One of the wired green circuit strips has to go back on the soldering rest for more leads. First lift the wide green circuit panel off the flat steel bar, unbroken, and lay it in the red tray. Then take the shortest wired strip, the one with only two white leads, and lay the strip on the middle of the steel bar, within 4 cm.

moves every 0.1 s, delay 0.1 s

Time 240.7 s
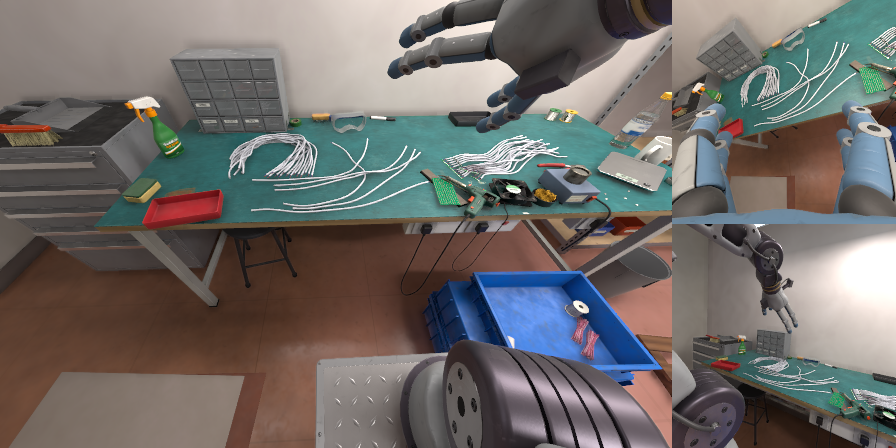C548 R536523329475558577590544496126t518426647i518574647m482574647r482426647e534486188

hold
R502502502t500504500i500496500m500496500r500504500
R504506505499500499500t500507500i500493500m500493500r500507500
R509514510496499498500t500510500i500491500m500491500r500509500
R514523516494499497500t500510500i500490500m500490500r500510500
R519530523493499496500t500508500i500490500m500490500r500510500
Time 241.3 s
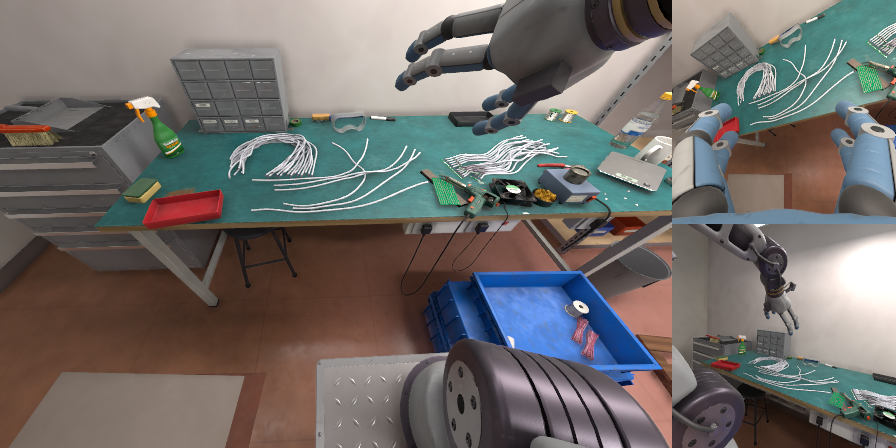C548 R540529333476562574591542495110t518437647i518563647m482563647r482437647e533481195

R522535527492499495500t500506500i500489500m500489500r500511500
R524538529491499495500t500505500i500489500m500489500r500511500
R525539529491499495500t500506500i500489500m500489500r500511500
R525539529491499495500t500507500i500489500m500489500r500511500
R524539528491499495500t500508500i500490500m500490500r500510500
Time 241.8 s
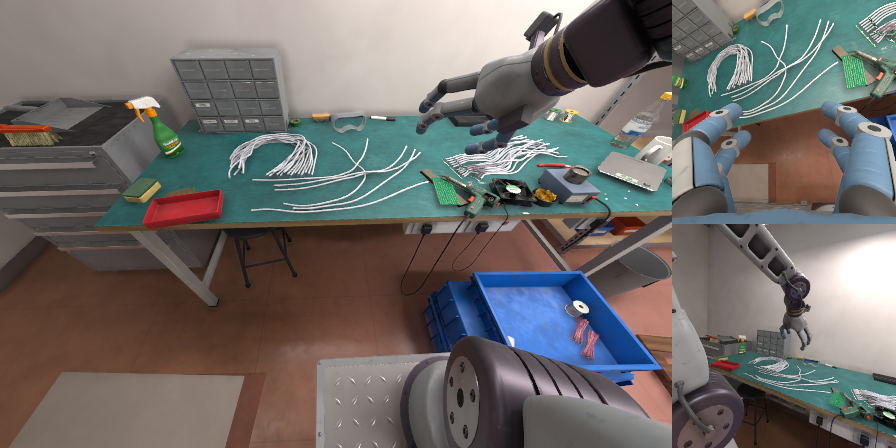C548 R553549348480575563594533491083t518447647i518547647m482547647r482453647e538469224

R524539528491499494500t500508500i500496500m500496500r500504500
R525539528491499494500t500508500i500496500m500496500r500504500
R525539529491499494500t500504500i500500499m500500499r500500499
R525539529491499495500t500504499i500486498m500486498r500514498
R524539529491499495500t500500499i500499500m500499500r500501500
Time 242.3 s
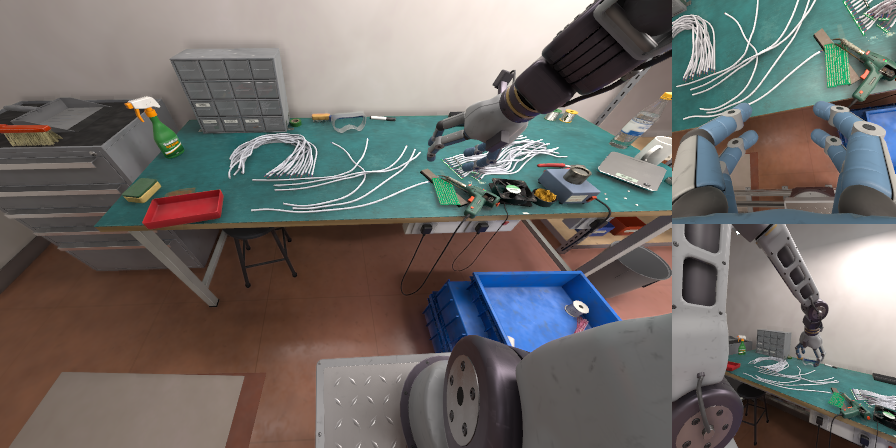C548 R566570362486586548597522489065t518457647i518539646m482539646r482461646e548466256

R524539529491499494500t500503499
R524539528491499494500t500502501
R524539528491499495500t500502501i500502500m500502500r500498500
R524539528491499495500
R524539529491499494500
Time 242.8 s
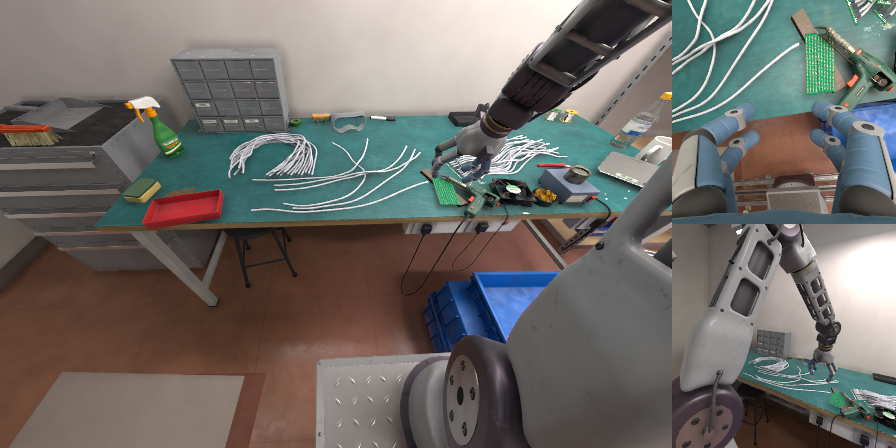C548 R579591377494594533599511488063t518460647i518539647m482539647r482461647e559473286

R524539529491499494500
R525539529491499494500
R523537526492499495500
R520533523493499496500
R516525518495499496500
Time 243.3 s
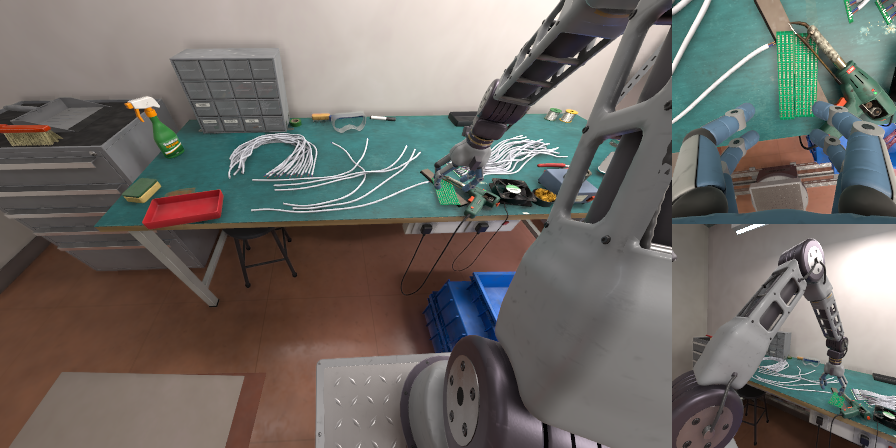C548 R591611391501599517599500490063t518460647i518539647m482539647r482461647e567488311

R511517512496499497500
R505508506
R502504502
hold
hold
hold
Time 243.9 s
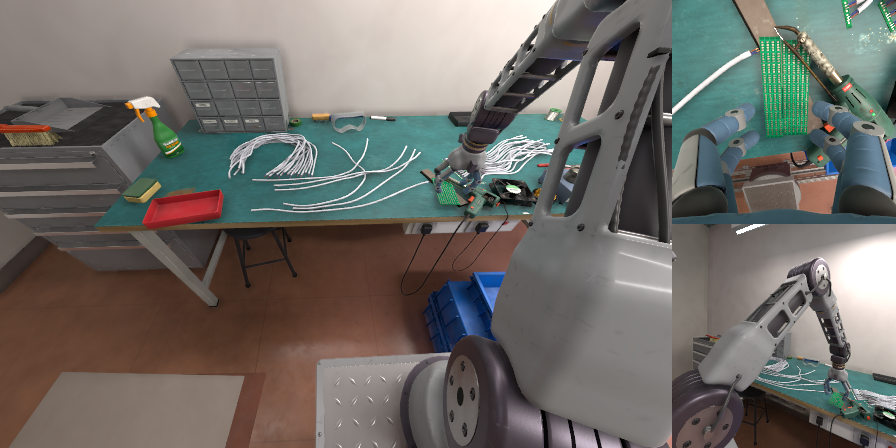C548 R595616394504599514600497491063t518460647i518539647m482539647r482461647e569493317

R501504499497500500500
R502509498494501500500
R503514498491501501500
R503515497491500501500
R503514498493500501500
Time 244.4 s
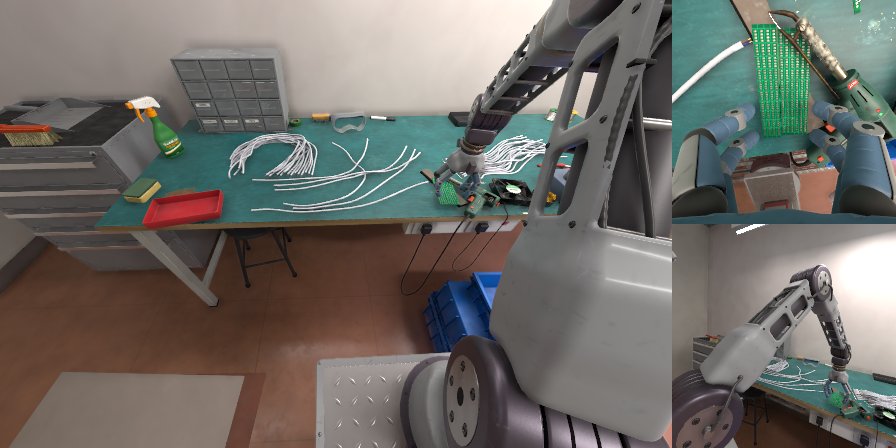C548 R595620393503600504599497490063t518460647i518539647m482539647r482461647e570496320

R501511499
R500509500
R500507500
R500504500
hold
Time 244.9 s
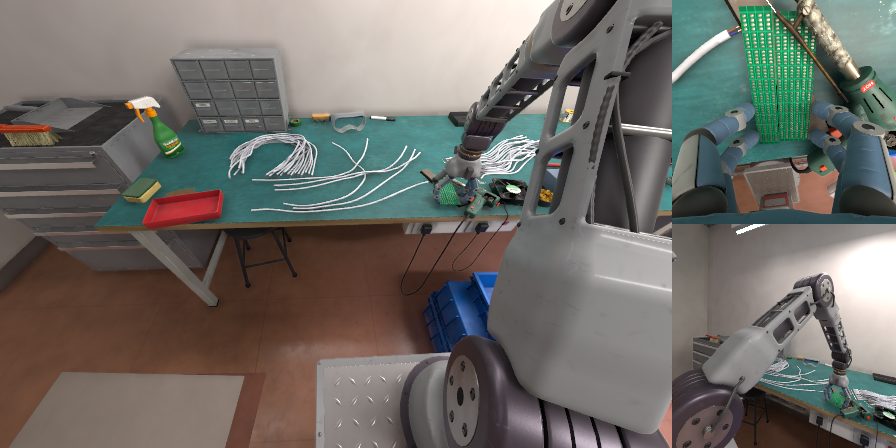C548 R596624392503600500599497490063t518460647i518539646m482539646r482461647e571500324

hold
Rt500504500i500496500m500496500r500504500
Rt500507500i500493500m500493500r500507500
Rt500510499i500490500m500490500r500510500
Rt500504499i500493500m500493500r500506500
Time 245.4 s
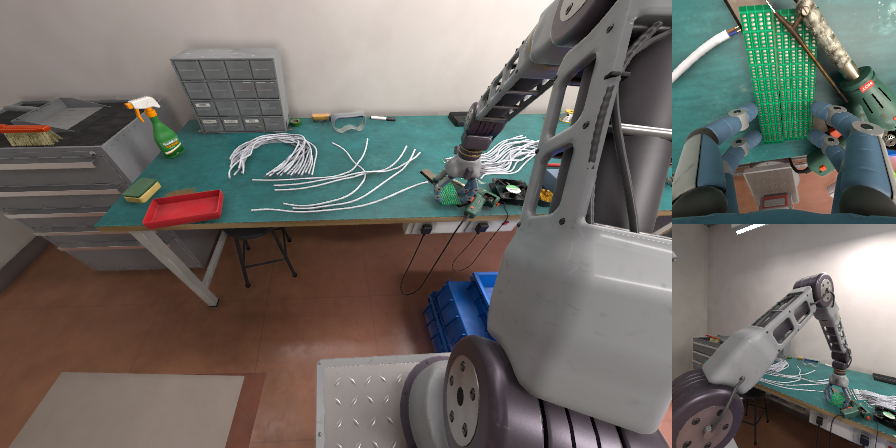C548 R596624392503600500599497490054t518466647i518535646m482536647r482466647e571500324

Rt500503499i500496499m500495499r500503499
Rt500503499i500494499m500493498r500506498
hold
Rm500494499
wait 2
R498500499
R496498498500500501500r500506499
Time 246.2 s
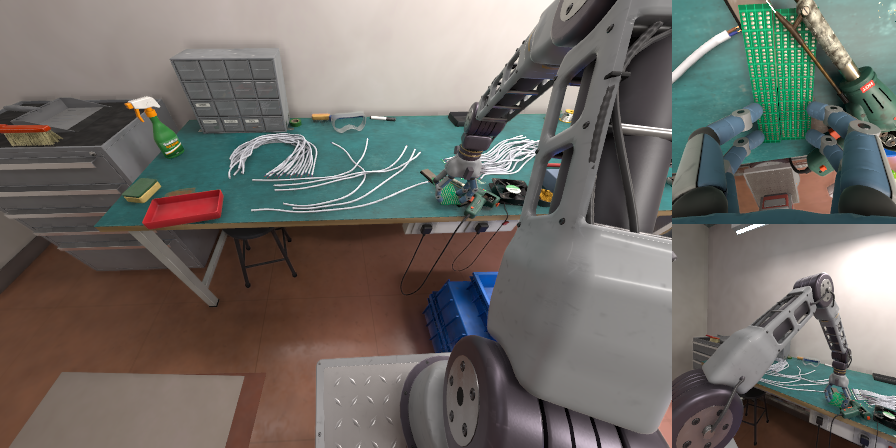C548 R596624392503600500599497490048t518469646i518533646m482534646r482467646e571500324

R491498497500499501500
R486498496500498501500
R483499496500497501500
R483498495500497501500
R483498495500498501500
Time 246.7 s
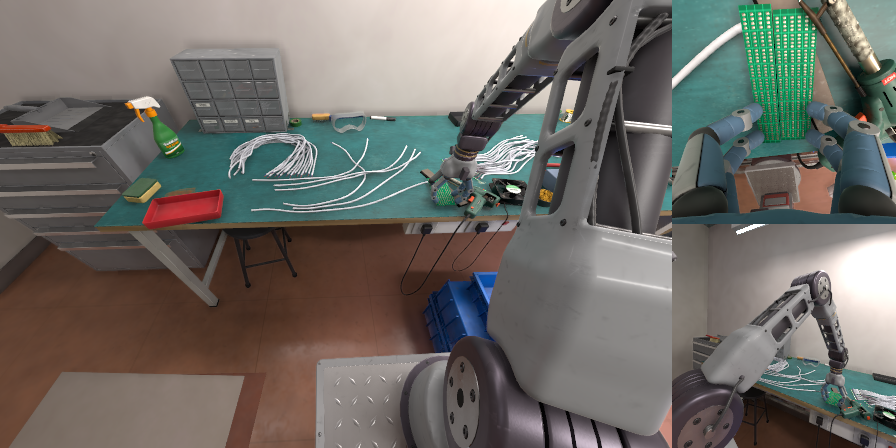C548 R590624391501600500600499493048t518469646i518533646m482534646r482467646e568498323

R483496495500497501500
R481489495501496501500
R478481493502495501500
R477475492503494500500
R477475492503493500500
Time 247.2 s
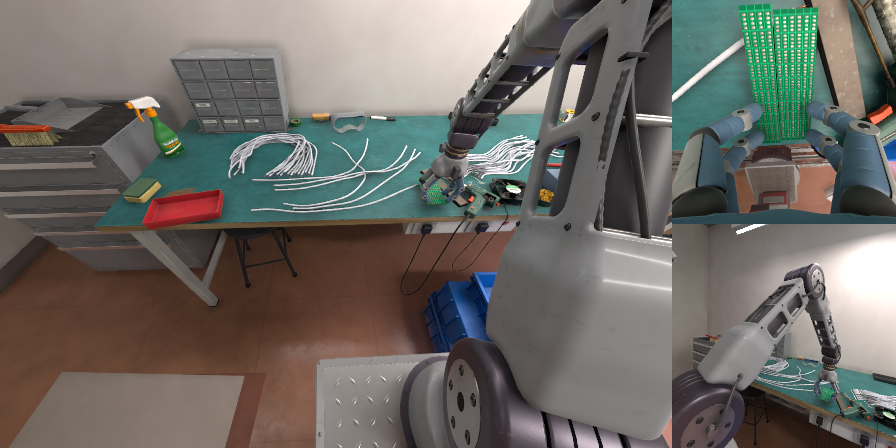C548 R579618387500600502600500500048t518469646i518533646m482534646r482467646e562491316

R481480494502494500500
R488487497501496500500
R494494499
hold
hold
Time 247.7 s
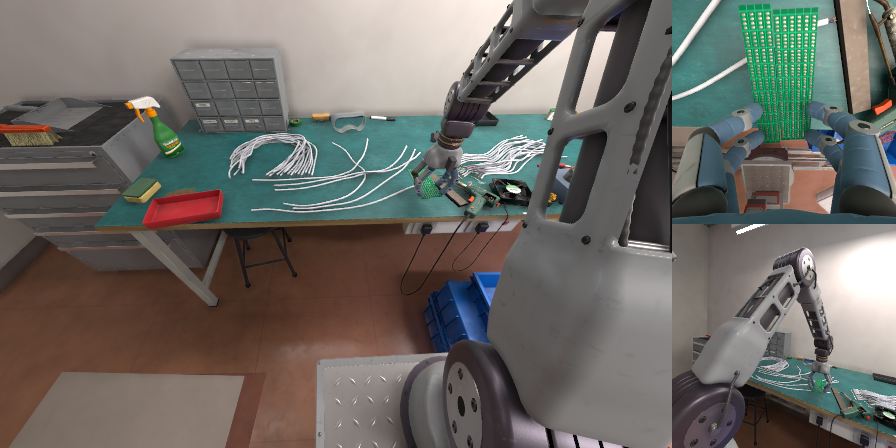C548 R572610385500600505600500508048t518469646i518533646m482534646r482467646e558486311

hold
B500505500
B500517500
B500532500
B500542499
B501542499
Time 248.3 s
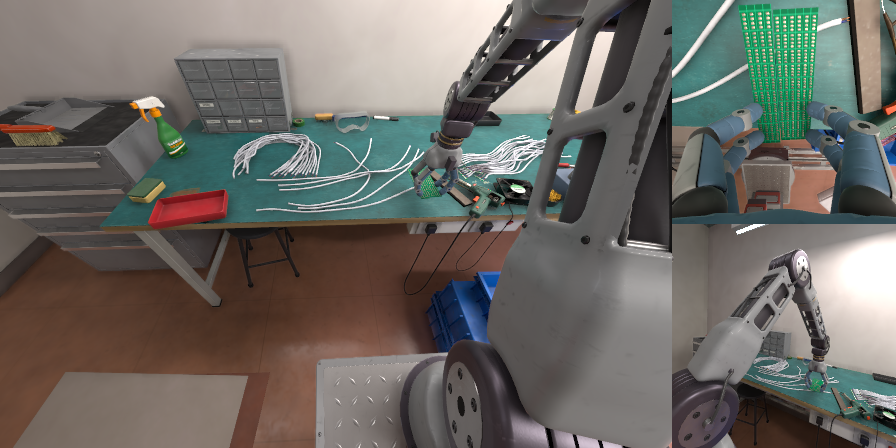C548 R572610386500600505600500508048t518469646i518533646m482534646r482467646e556486311

B501531499
B500514500
hold
hold
hold
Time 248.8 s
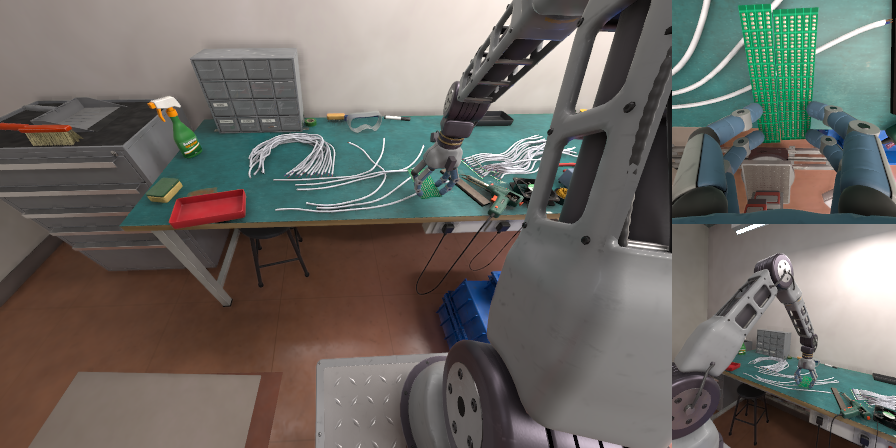C548 R572610386500600505600500508048t518469646i518533646m482534646r482467646e558486312

hold
hold
R495500500500498500500
R487500500500497500500
R476500500500494500500
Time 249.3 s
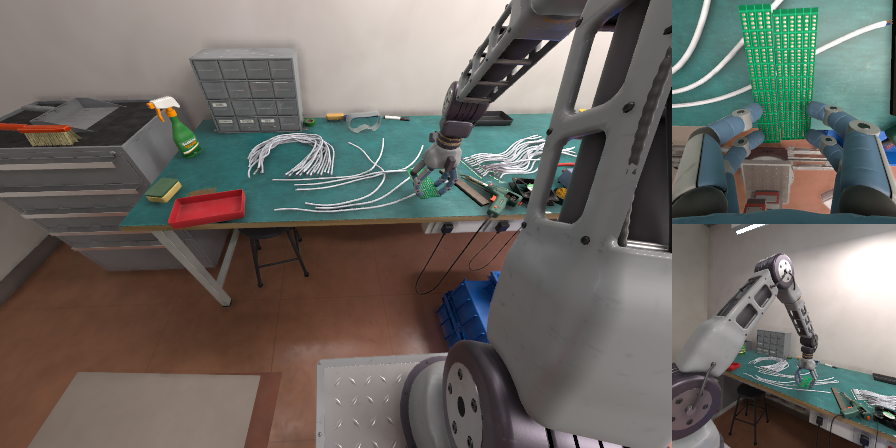C548 R570610386500600505600500510048t518469646i518533646m482534646r482467646e557486312

R466500501500490500500
R456500501500487500500
R450500500500485500500
R447499500500484500500
R447499501500484501500
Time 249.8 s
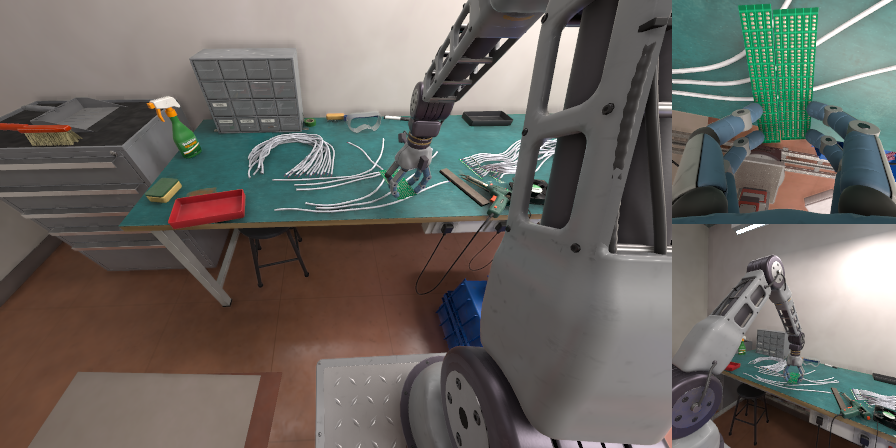C548 R550610386499600505595499530048t518469646i518533646m482534646r482467646e549486312

R447500501500484501500
R447500500500484501500
R447500499500483500500
R447500499500483500500
R447500500500483501500
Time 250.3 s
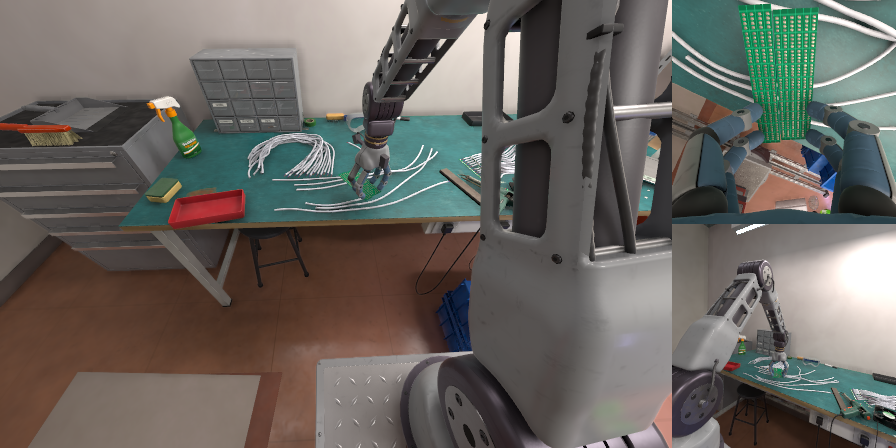C548 R519610386498600504580499559048t518469646i518533646m482534646r482467646e534487312

R447500500500483501500
R447500500500482501500
R447500499500482500500
R447500499500483500500
R447500499500483501500
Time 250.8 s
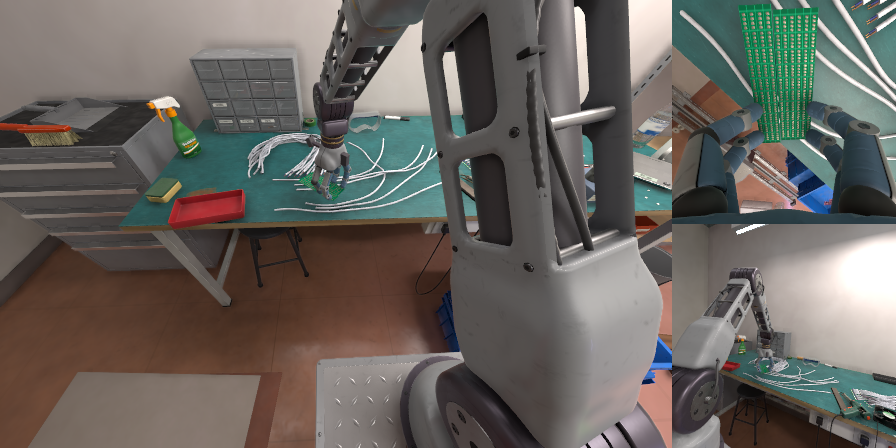C548 R494610386497600503560499580048t518469646i518533646m482534646r482467646e523490313

R447499499500482501500
R447500499500482501500
R447500499500482500500
R447500499500482500500
R447499499500483501500
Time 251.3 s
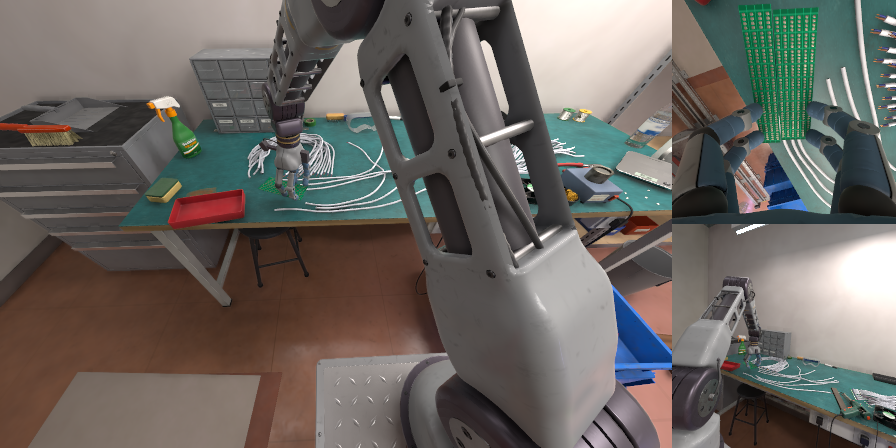C548 R463610385496600502528500596048t518469646i518533646m482534646r482467646e507498315

R447500499500483501500
R447500499500483501500
R447500499500483500500
R448500499500484500500
R448500499500484500500
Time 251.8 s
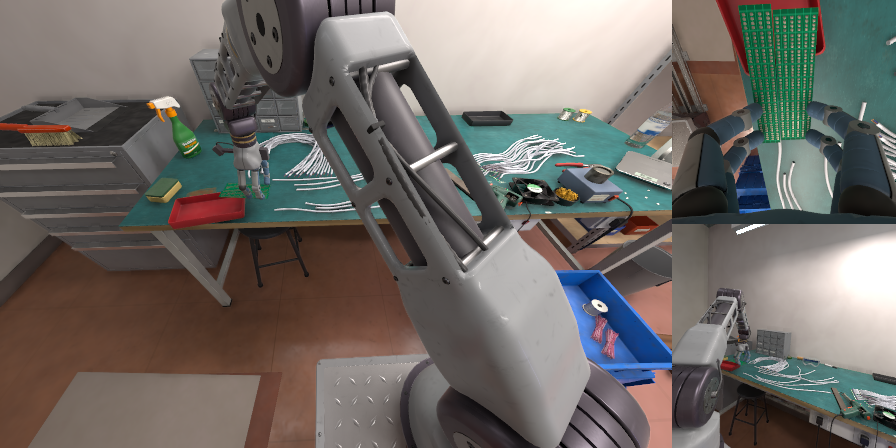C548 R435610385496600500497500600048t518469646i518533646m482534646r482467646e492510317

R453500499500486501500
R460500499500488501500
R472500500500491501500
R482500500500495500500
R492500500500498500500
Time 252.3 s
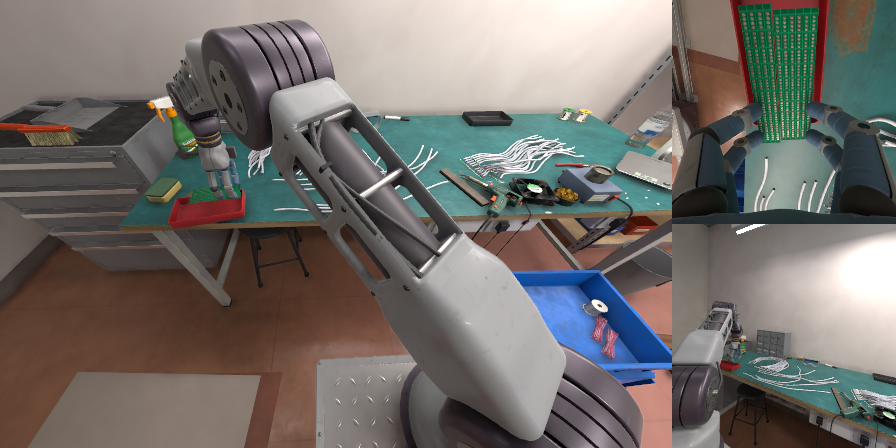C548 R416610384495600499478500598048t518469646i518533646m482534646r482467646e482522318

hold
hold
hold
R496502499
R491506498501500498500
R486511497501499497500
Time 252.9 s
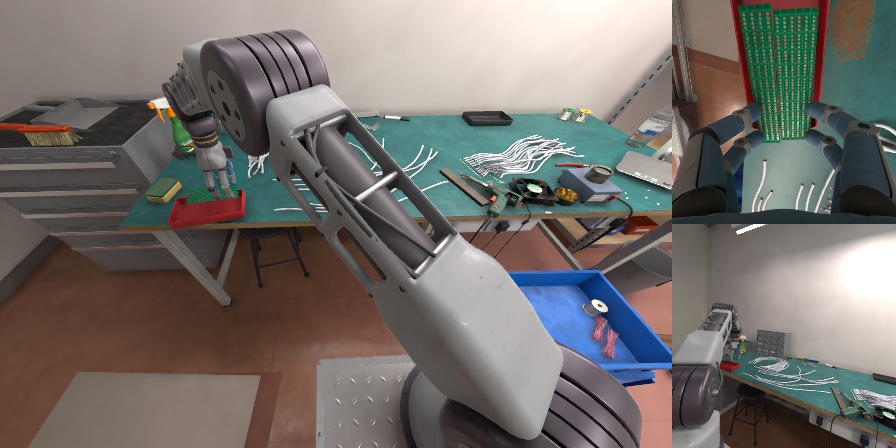C548 R415611384495600499478500597048t518469646i518533646m482534646r482467646e480525318

R483514496501499496500
R486515497501499496500
R491514498501499497500
R496513499
R499513500501500499500
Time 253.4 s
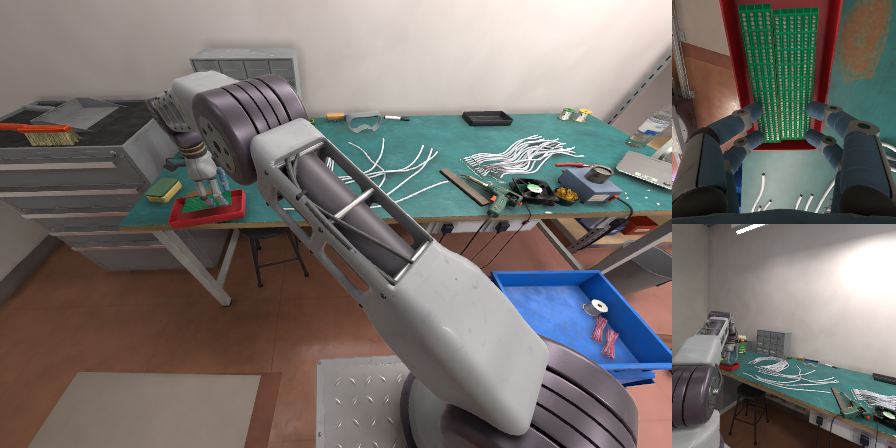C548 R408617383502600501476500597048t518469646i518533646m482534646r482467646e474535318

R500513500
R500513500500500499500
R499512500500500499500
R499510500
R500505500
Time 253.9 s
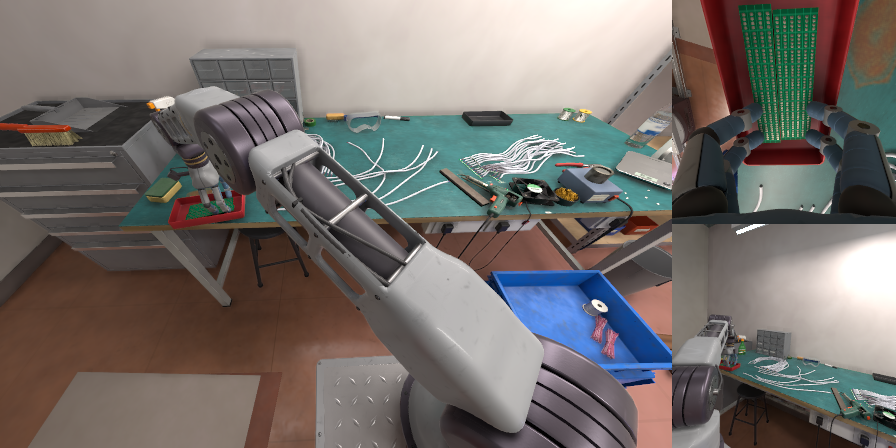C548 R408624383503600501476499597048t518469646i518533646m482534646r482467646e473538319

hold
hold
Rt500502500i500496499m500495499r500506499
Rt500499500i500499500m500498500r500502500
Rt500496500i500503500m500502500r500499500
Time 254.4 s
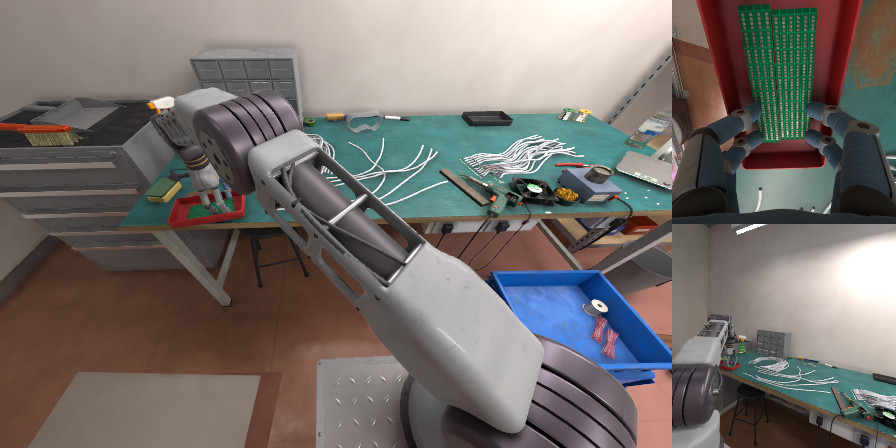C548 R408624383503600502476498597048t518468646i518532646m482533646r482466646e473537319

Rt500495500i500504500m500503500r500497500
Ri500505500m500504500
Ri500506501m500504501
Ri500507501m500504501r500497500
R500502500i500507501m500504501
R500501501i500508501
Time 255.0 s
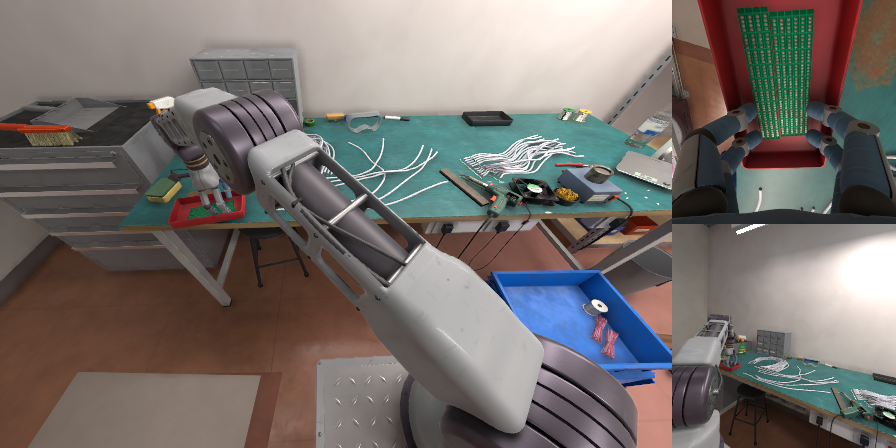C548 R408624383503600502476498597054t518463646i518533646m482535647r482465646e473537319

R501500501499500499500m500504500
R502498500499501499500
R503494500499502500500i500507500r500498501
R505486499499503502500m500501500r500499501
R509476498499505504500i500500499m500498500r500501500
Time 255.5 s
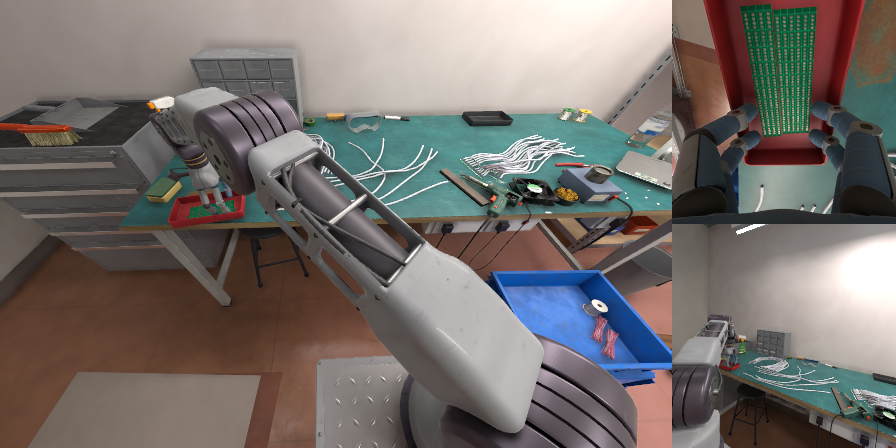C548 R409622382503600501478500597061t518463646i518541647m482539647r482462647e474535318

R512469497499507505500i500496500
R513467498499507505500
R510472498499506504500i500497500
R507481498499504503500
R504490498500503502500
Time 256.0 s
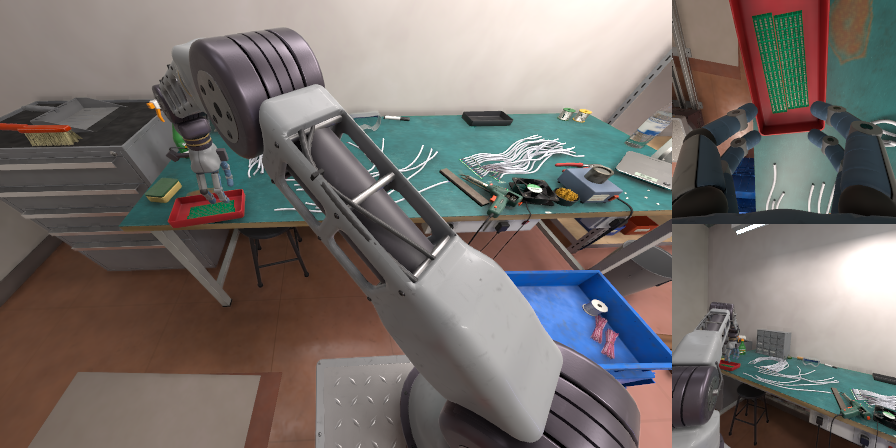C548 R414608381495600500488500599058t518463646i518537647m482537647r482463647e481520316

Ri500499500
hold
hold
R505500502500501500500t500503501i500497500m500496500r500503500
R513500503500502500500t500504501i500495500m500495500r500505500
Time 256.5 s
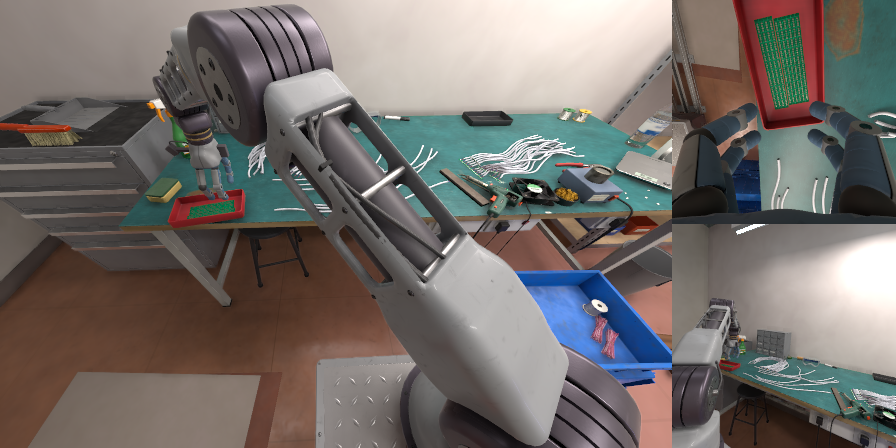C548 R415606381494600500490499600057t518463646i518536647m482537647r482463647e482518315

R525500505501505501500t500505500i500495500m500495500r500505500
R534501507502507502500t500505500i500495500m500495500r500505500
R544501509503509502500t500504499i500495499m500495499r500504499
R550502511503511502500t500507499i500490498m500490498r500510498
R553501511504512502500t500501500i500499500m500499500r500501500
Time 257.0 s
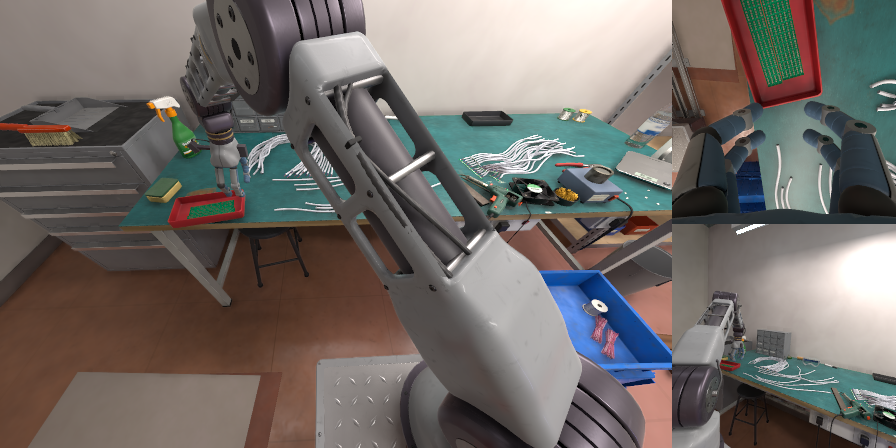C548 R429606384492600503500497600044t518470647i518530647m482530647r482469646e491509315

R554502511504512502500
R553501511504512502500i500504501m500504501
R553502511503513503500
R553501511503513503500t500499500
R553501511504513502500
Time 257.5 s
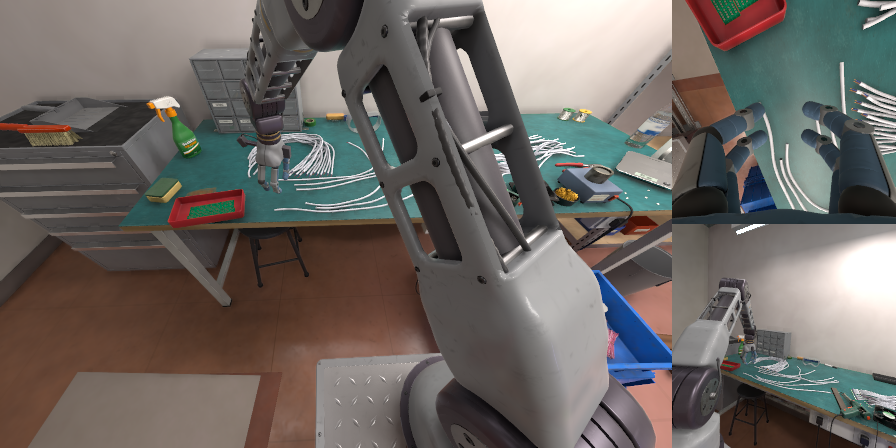C548 R460607391488598513525490596042t518471646i518529647m482529647r482471646e510495313

R553501511504513502500
R553501510504513502500
R553502510504513503500
R552502511504513503500
R553501511504514502500
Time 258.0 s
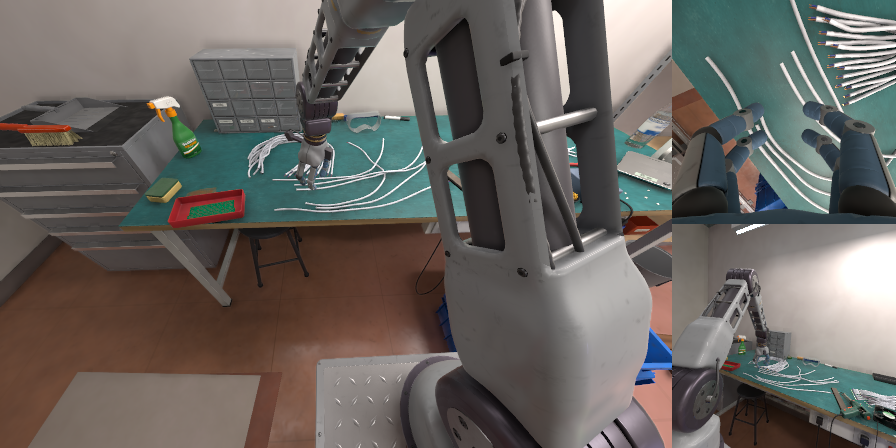C548 R488608396488597523548486587043t518471646i518529647m482529647r482471646e523489312

R552501511504514502500
R552501511504514503500
R552502511504514503500
R553502510504514502500
R553502510505514502500
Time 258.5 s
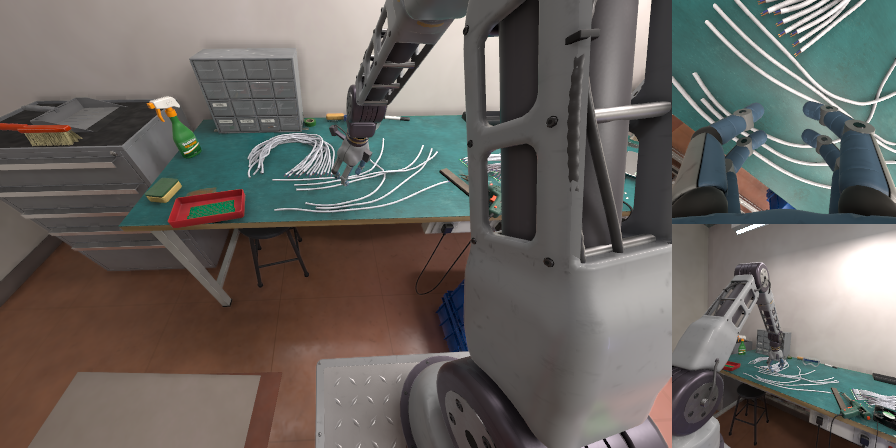C548 R515608402490594532569483571043t518471646i518529647m482529647r482471646e536487312

R553501510505515503500
R552501510504515503500
R552502510504514503500
R553502510504514503500
R553502510504514502500
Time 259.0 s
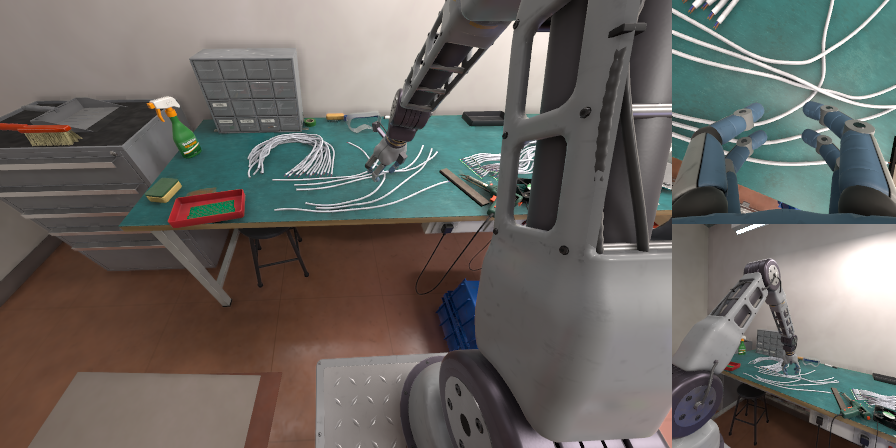C548 R541609407494591541584483551043t518471646i518529647m482529647r482471646e545487313

R552501510504514502500
R552502510504514503500
R553501510504514503500
R553502510504514502500
R553501509504514502500
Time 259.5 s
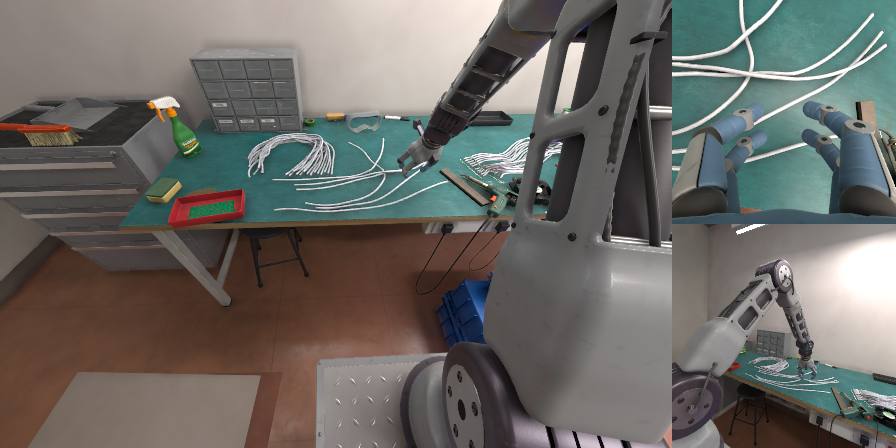C548 R572610413501587549596485524043t518471646i518529647m482529647r482471646e559490316

R552502509504513503500
R553501510505513503500
R553503510504513502500
R553501509504513502500
R552502509504513502500
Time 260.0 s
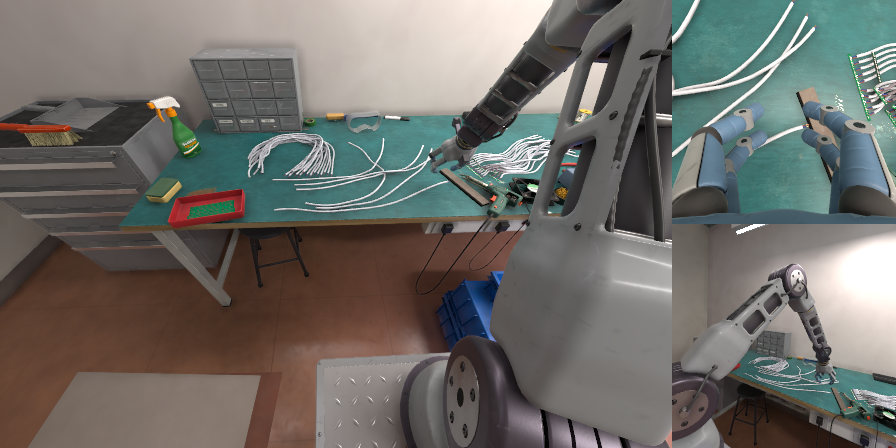C548 R597610418508584553599489502043t518471646i518529647m482529647r482471646e569494318

R553501509504513502500
R552502510504512502500
R552502509504512502500
R552502509503512502500
R552502509503512502500
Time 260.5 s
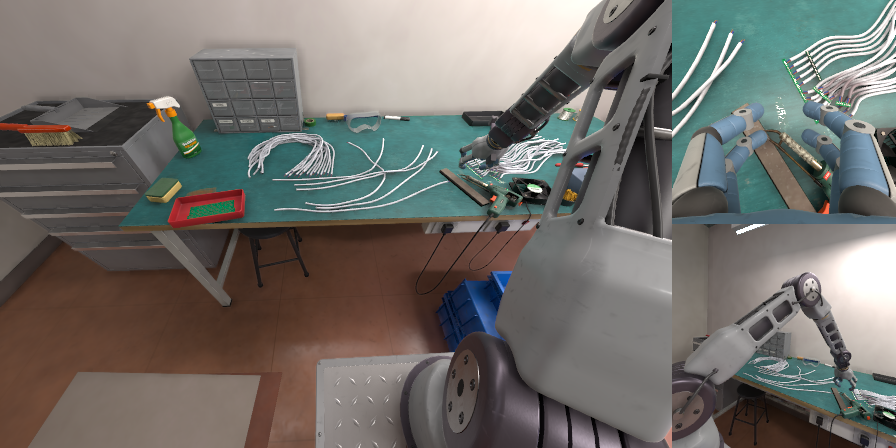C548 R628612423518581556597495477043t518471646i518529647m482529647r482471646e584503322

R547502508503510502500
R540501507503508502500
R529500505502506501500
R518501503501504500500
R508500502
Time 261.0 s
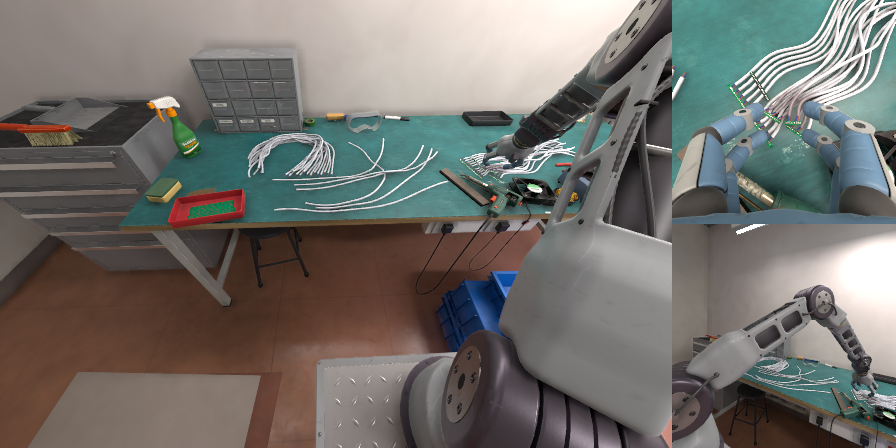C548 R649612426523579556593499463043t518471646i518529647m482529647r482471646e592511324

hold
R500500500
hold
Rt500501500i500498500m500498500r500501500
R501503501t500505500i500495500m500495500r500505500
R502508503501500500500m500495500
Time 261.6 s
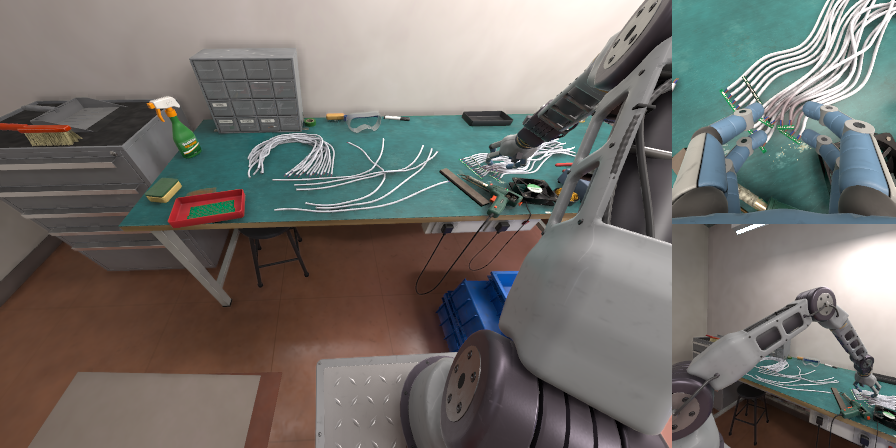C548 R650612427524579556592499462040t518472646i518527647m482528647r482472646e593512324

R504513504t500505500i500496500m500495500r500505500
R505515505i500496499m500496499
R504514504500500501500t500506499i500491498m500491498r500508498
R503511503t500501500i500499500m500499500r500501500
R502508503m500502501
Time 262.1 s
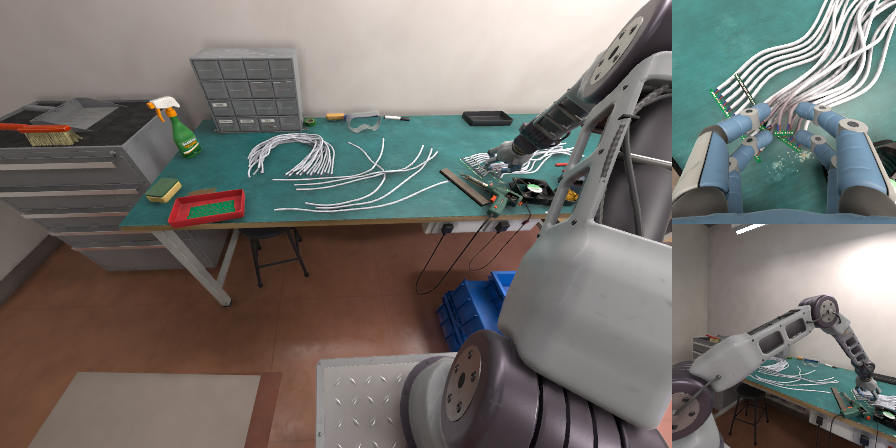C548 R652619428523579557592500462025t518479646i518520645m482519646r482479646e595516326

R501507503t500498501
R500503501
R500501500t500499500
hold
Rt500503500i500499500m500498500r500501500
Rt500505500i500496500m500495500r500504500
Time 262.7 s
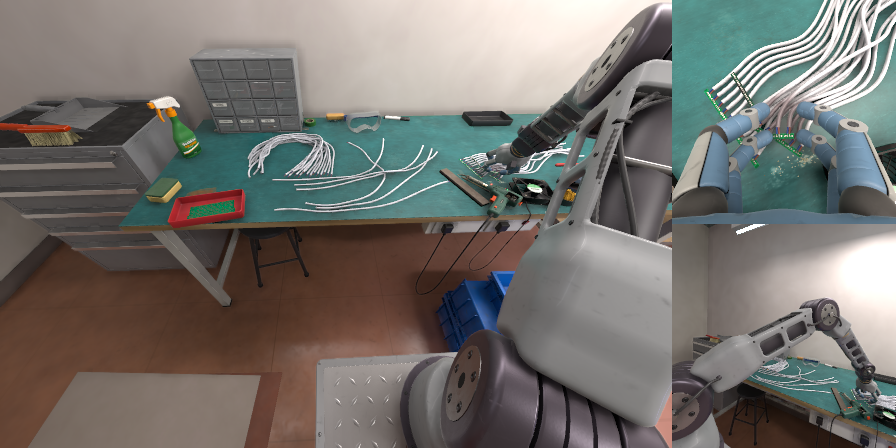C548 R652621429523579557592500462029t518478647i518522646m482522647r482478646e595519327

Rt500505500m500495500
Rt500505500i500496500m500495500r500504500
Rt500505500i500496500m500495500r500504500
Rt500505500i500496500m500494500r500504500
Rt500505500i500496500m500494500r500504500
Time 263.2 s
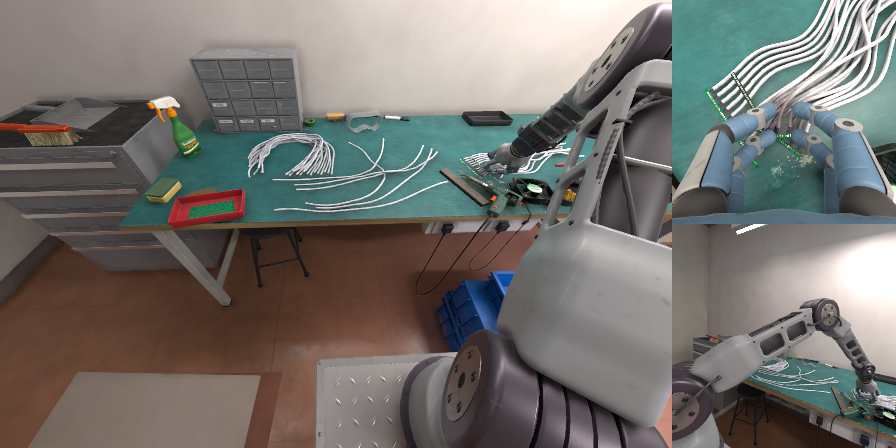C548 R652621429523579557592500462014t518486647i518516646m482515647r482483646e595519327

Rt500504500i500496500m500495500r500504500
Ri500496500m500499499r500499500
Ri500496500m500499499r500500499
Rt500503499i500496499m500492497r500506498
Rt500506497i500493496m500487495r500512496
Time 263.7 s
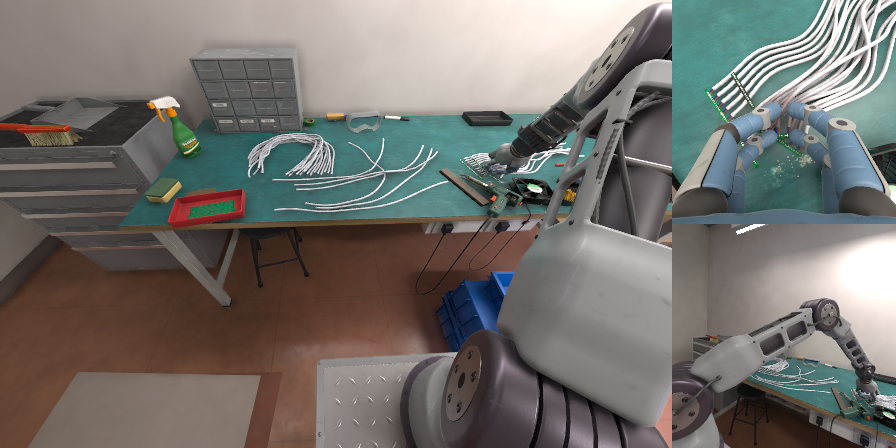C548 R652621429523579557592500462004t518491646i518511646m482513647r482483646e595519327

Rt500508496i500490495m500484494r500515495
hold
Rt500502499i500498499m500488495r500511496
Rt500498501i500503501m500493497r500507498
hold
hold
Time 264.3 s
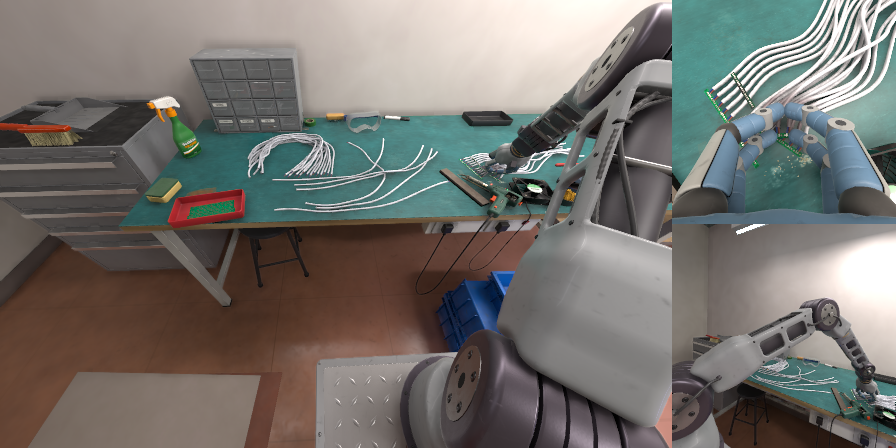C548 R652621429523579557592500462000t518493645i518509645m482513647r482483647e595519327

Rt500503499i500496499m500488496r500511496
Rt500506497i500492497m500484493r500516494
Ri500492497
Rt500501499i500498499m500488495r500511496
Rt500498501i500502501m500493497r500507498
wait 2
R499496498499500500500t500503498i500496498m500488495r500512495
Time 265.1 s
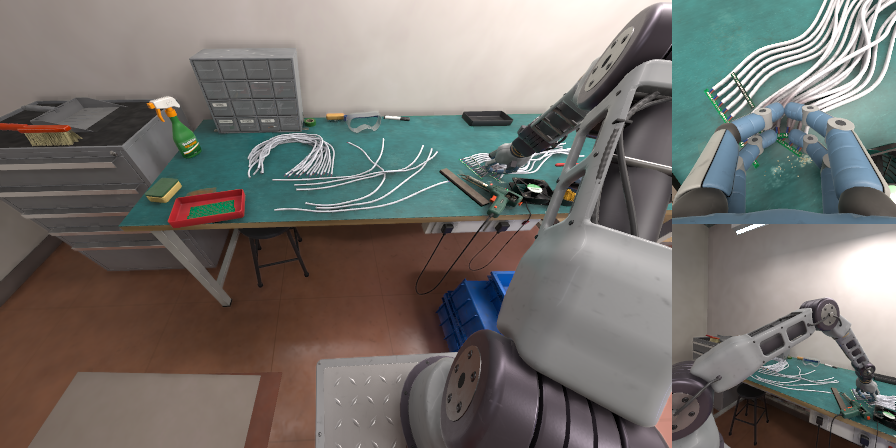C548 R652621429523579557592500462000t518493645i518509645m482513647r482483647e595519327

R498491496497500501500t500506497i500492496m500484493r500516493
R496485494495500502500r500516494
R494482492493500503500t500502499i500498499m500488495r500511495
R488482491493500503500t500498501i500502501m500493497r500507497
R481485491493499502500i500502501
